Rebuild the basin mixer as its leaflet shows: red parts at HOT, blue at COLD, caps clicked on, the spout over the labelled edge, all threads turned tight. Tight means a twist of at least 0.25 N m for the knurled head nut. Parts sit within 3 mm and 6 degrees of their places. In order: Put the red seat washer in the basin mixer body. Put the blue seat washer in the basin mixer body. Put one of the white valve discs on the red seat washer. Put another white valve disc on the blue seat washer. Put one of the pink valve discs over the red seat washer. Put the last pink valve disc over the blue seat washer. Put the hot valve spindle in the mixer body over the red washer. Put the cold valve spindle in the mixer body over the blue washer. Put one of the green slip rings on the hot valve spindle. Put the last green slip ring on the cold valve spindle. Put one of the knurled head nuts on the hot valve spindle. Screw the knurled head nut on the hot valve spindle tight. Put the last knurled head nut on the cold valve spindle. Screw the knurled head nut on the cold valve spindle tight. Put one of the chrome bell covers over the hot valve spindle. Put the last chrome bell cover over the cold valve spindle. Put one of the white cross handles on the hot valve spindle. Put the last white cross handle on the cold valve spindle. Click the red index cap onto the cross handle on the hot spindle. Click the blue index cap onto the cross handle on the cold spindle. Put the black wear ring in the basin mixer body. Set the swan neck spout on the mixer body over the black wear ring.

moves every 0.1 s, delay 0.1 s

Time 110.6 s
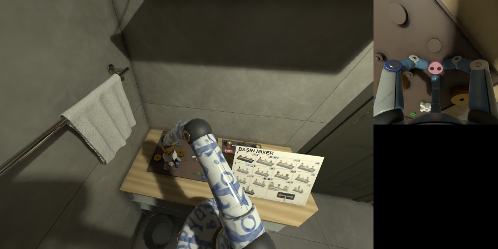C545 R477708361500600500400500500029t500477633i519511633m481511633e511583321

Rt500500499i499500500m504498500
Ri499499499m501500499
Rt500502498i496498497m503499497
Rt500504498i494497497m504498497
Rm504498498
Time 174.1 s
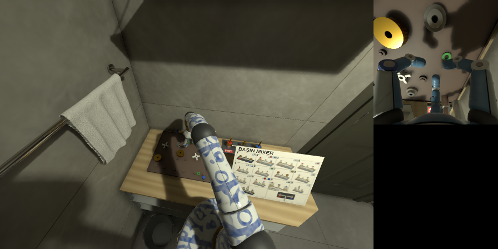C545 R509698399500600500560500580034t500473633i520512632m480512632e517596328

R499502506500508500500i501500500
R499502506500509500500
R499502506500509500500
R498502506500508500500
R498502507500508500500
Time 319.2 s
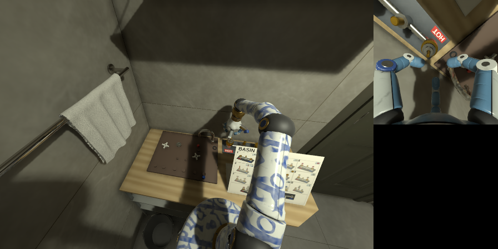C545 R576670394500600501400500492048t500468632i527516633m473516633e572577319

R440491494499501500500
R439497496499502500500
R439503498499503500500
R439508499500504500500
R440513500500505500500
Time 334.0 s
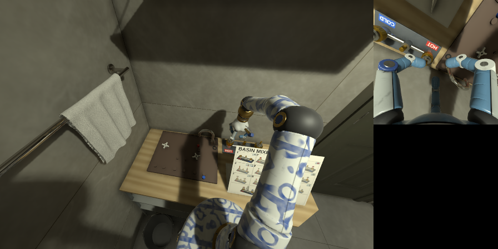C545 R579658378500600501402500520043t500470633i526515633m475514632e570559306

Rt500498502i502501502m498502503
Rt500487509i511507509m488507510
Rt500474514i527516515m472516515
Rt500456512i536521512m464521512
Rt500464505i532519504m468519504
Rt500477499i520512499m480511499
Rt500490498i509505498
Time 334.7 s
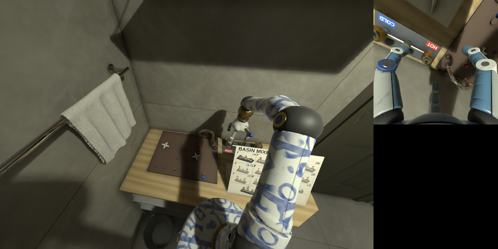C545 R579658378500600501402500520136t500424648i566538648m434538648e570559306

Rt500496499
hold
R498500500t500511500i495497500m505498500
R494500500t500513500i490495500m510495500
R485501502t500511499i490494499m509495499
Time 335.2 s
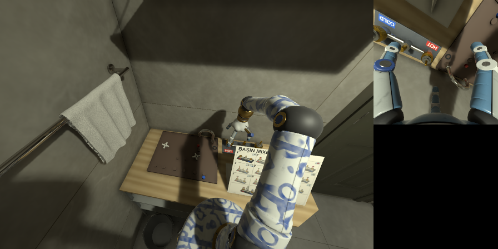C545 R578659379500600501402500520139t500425647i568539647m432539647e570559306

R476502503t500507499i491495499m509495499
R467504504500499500500t500505500i490494500m509495500
R460506505t500505500i489494500m510494500
R456508506t500505500i489494500m510494500
R455509506500499501500t500506500i490494500m510494500
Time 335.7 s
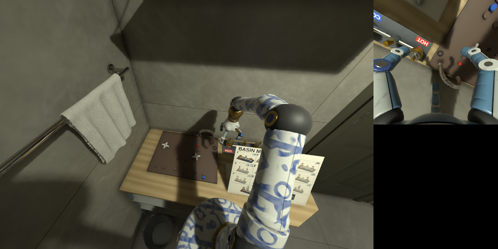C545 R562661381500600501402500519106t500437647i551529647m448530647e562560310

R454510505t500507500i489494500m510494500
R455510505500499500500t500508500i490494500m510494500
R455511506500499500500t500508500i496497500m509495500
R455513506t500509500i496497500m504498500
R455514506501499501500t500508500m504498500
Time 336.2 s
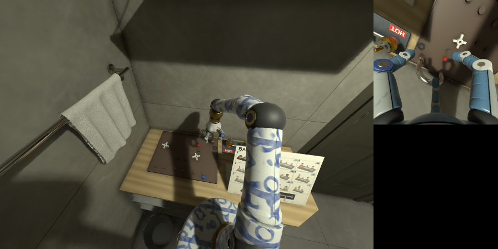C545 R540666384500600500401500517079t500447647i538522647m461523647e554563315

R455514505t500502500i499500500m501499500
R455514505501499500500t500503500i494497499m507496499
R455515506i499500500m501499500
R455516506500499500500t500505500
R455517505500499501500t500502500i499500500m501500500
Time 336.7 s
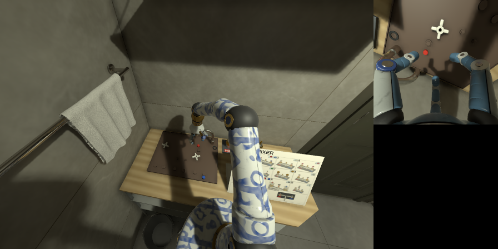C545 R516674388500600501401499516067t500454647i534520646m466519646e541570321

R455518505501499501500t500505499i494496499m506497499
R456518506t500502500i501500500m499501500
R455519506501499500500
R455519506
R455520506501499501500
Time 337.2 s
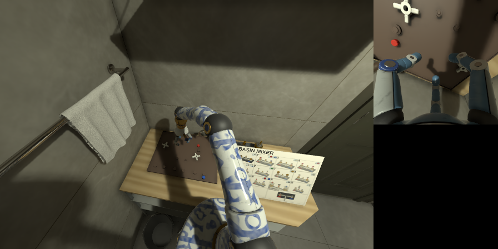C545 R492683391499600501401499514064t500459647i534519646m466520646e527584327

R456520505
R459519505501499501500
R463517505
R472514504
R481510503
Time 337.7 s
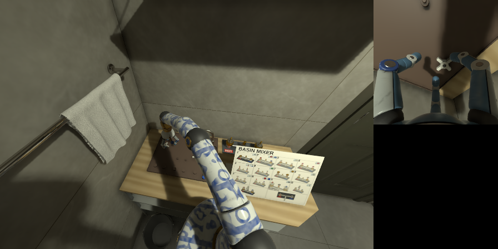C545 R470693394499600501401499512066t500459647i536520646m465521647e511604328

R490505502
hold
hold
hold
hold
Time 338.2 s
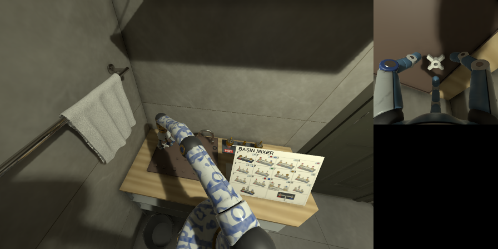C545 R464696395498600502401498512066t500459647i536520646m465521647e507612327

hold
R499508501t500505500i496498500m504497500
R499515502501499500500
R499517501t500505500i496498500m504497500
R499512501t500505500i496498500m504498500
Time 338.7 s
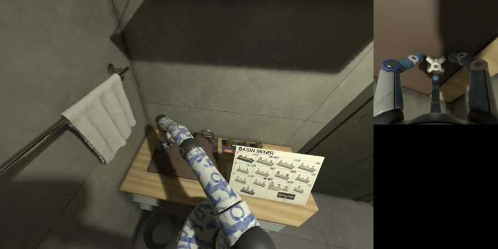C545 R464701395498600503401498511058t500464647i532519646m468518647e506617327

R499508501t500505500i496498500m505498500
R499505500t500505500i496498500m505498500
Rt500505500i496498500m504498500
R500500500t500505500i496498500m504497500
Rt500505500i496498500m504497500
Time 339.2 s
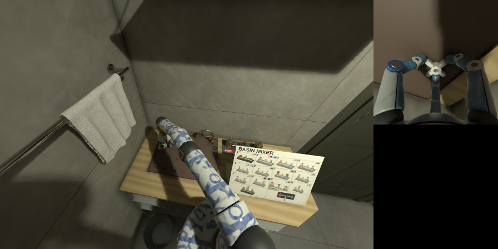C545 R464703396499600503401498511046t500470647i527516646m474515647e505620326

Rt500501500i496497500m504497500
Rt500503499i497498499m503498499
Rt500507497i493496497m507496497
Rt500510496i489494495m511494495
hold
R500499500
R501493500m511494496
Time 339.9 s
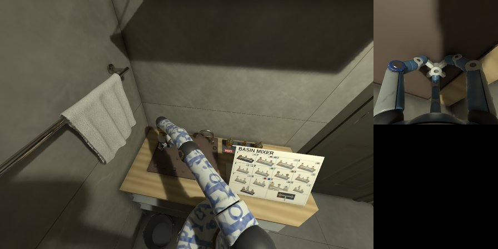C545 R464703396498600503401498511040t500473646i525514646m476514646e505620326

R504485499
R514480497500498500500
R528478495500497500500
R543477493500496500500
R553476492499495499500
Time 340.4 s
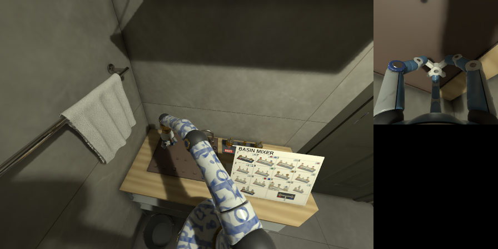C545 R475694394498600504400498507040t500473646i525514646m476514646e515598328

R558477492499495499500
R560479493499495499500
R561481494499495500500
R562482495499496500500
R562483496499497499500
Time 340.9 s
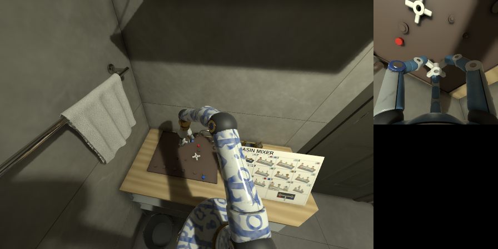C545 R503684390498600503400498499040t500473646i525514646m476514646e532580326

R561483497498497499500
R561484498498497499500
R562485500499497499500e537490491
R562485501
R562486502499498500500
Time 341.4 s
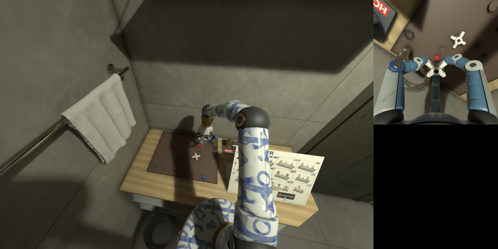C545 R539675388499600502400499494040t500473646i525514646m476514646e555570320

R562487504499498500500
R562489505
R562491506500499499500
R560493508
R552496509
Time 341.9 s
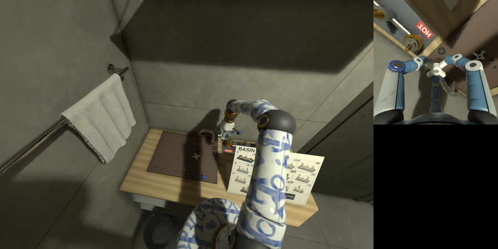C545 R569670390500600501400500491040t500473646i525514646m476514646e568570317

R541500507499500499500
R526503505
R513505503
R505504502
R502502501
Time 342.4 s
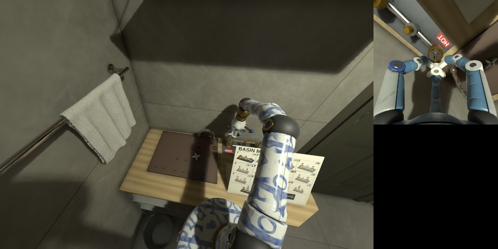C545 R585671393500600500400500491040t500473646i525514646m476514646e576577318

hold
Ri489495497
hold
hold
hold
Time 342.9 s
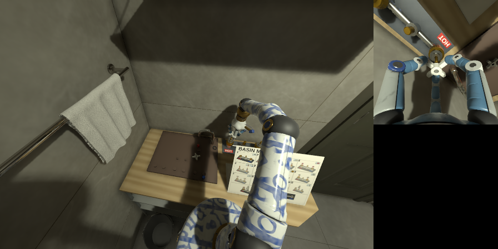C545 R585671393500600500400500491040t500473646i525515646m476514646e576578318

R499505500501500502500
R499510499502500503500
R500510499502501502500
R500508500501501502500
R500508500
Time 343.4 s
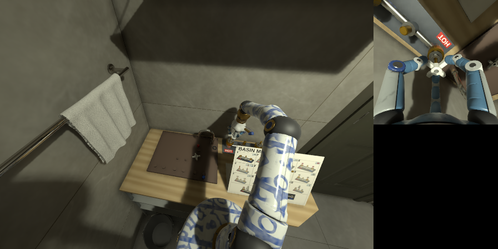C545 R585675393498600502400498492040t500473646i525515646m476514646e577578318

R500508500
R500510500
R500512500
R500512500
R500510500
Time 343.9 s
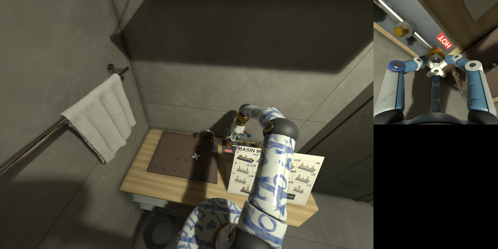C545 R585681393497600502400497492040t500473646i525515646m476514646e578582319

R500506500
R500503500
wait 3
Rt500504499i494497498m506497498
Rt500499500i499500500m501500500
Ri501500500m499500500
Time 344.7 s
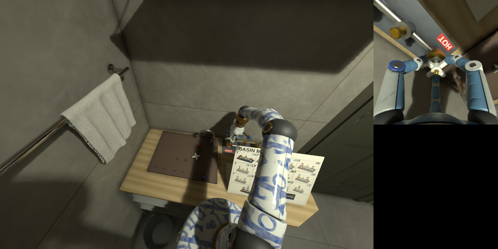C545 R585683393497600502400497492041t500472646i525515646m476514647e578583320

Rt500499500i501501500m499501500
Rt500498500i502501500m498501500
Rt500497500i502502500m498501500
Rt500495500i504502500m496502500
Ri502501500
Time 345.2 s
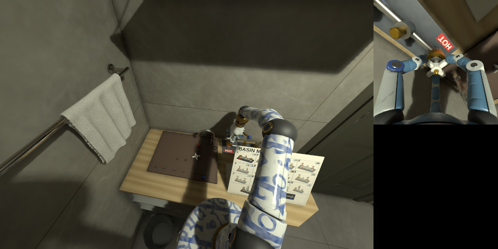C545 R585683393497600502400497492048t500469646i528517647m473516647e578583320

hold
hold
hold
hold
R500492499t500495500i505503500m495503500
R500484499t500493500i506503500
